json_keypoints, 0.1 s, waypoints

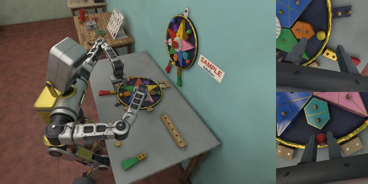R 453 142 41, -2 31 -95, 100 6 0, 21. L 295 242 97, 0 0 -100, -94 -33 0, 62. Base. Camera 433 -613 900, 0 71 -70, 100 0 0
{"right": {"points": [455.2, 105.2, 155.2, 432.5, 141.0, 41.1, 473.7, 143.3, 41.1]}, "left": {"points": [295.3, 242.2, 216.6, 256.4, 228.6, 96.6, 334.2, 255.8, 96.6]}, "base": [0.0, 0.0, 0.000]}

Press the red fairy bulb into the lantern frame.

{"right": {"points": [455.1, 105.1, 151.2, 436.4, 141.2, 37.1, 469.7, 143.0, 37.1]}, "left": {"points": [294.7, 241.9, 216.7, 255.8, 228.3, 96.7, 333.6, 255.5, 96.7]}}
